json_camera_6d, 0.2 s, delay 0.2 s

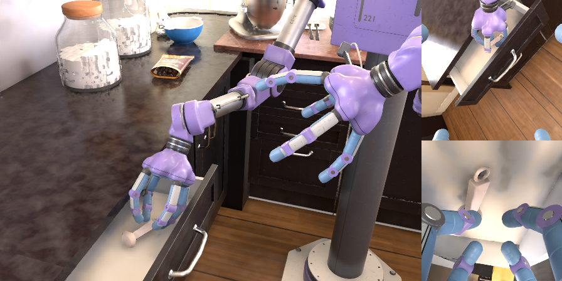R -147 197 1098, -34 94 -5, 51 14 -85, 44, tips 0 -32 179, 32 0 179, 0 32 179, -32 0 179. L 166 -19 861, -70 44 57, 42 -39 82, 195, tips 0 110 179, 110 0 179, 0 -110 179, -110 0 179. Camera 1555, 0 -86 -51
{"right": {"position": [-0.147, 0.197, 1.098], "rotation": [0.791, 0.312, 0.526, 0.511, 0.137, -0.849], "gripper": 0.044, "thumb": [0.000, -0.032, 0.179], "index": [0.032, 0.000, 0.179], "middle": [0.000, 0.032, 0.179], "ring": [-0.032, 0.000, 0.179]}, "left": {"position": [0.166, -0.019, 0.861], "rotation": [-0.580, -0.810, -0.089, 0.423, -0.393, 0.817], "gripper": 0.195, "thumb": [0.000, 0.110, 0.179], "index": [0.110, 0.000, 0.179], "middle": [0.000, -0.110, 0.179], "ring": [-0.110, 0.000, 0.179]}}

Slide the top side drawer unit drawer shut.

{"right": {"position": [-0.129, 0.128, 1.085], "rotation": [0.804, 0.271, 0.529, 0.502, 0.167, -0.848], "gripper": 0.044, "thumb": [0.000, -0.032, 0.179], "index": [0.033, 0.000, 0.178], "middle": [0.000, 0.032, 0.179], "ring": [-0.032, 0.000, 0.179]}, "left": {"position": [0.166, -0.019, 0.861], "rotation": [-0.580, -0.810, -0.089, 0.423, -0.393, 0.817], "gripper": 0.195, "thumb": [0.000, 0.110, 0.179], "index": [0.110, 0.000, 0.179], "middle": [0.000, -0.110, 0.179], "ring": [-0.110, 0.000, 0.179]}}
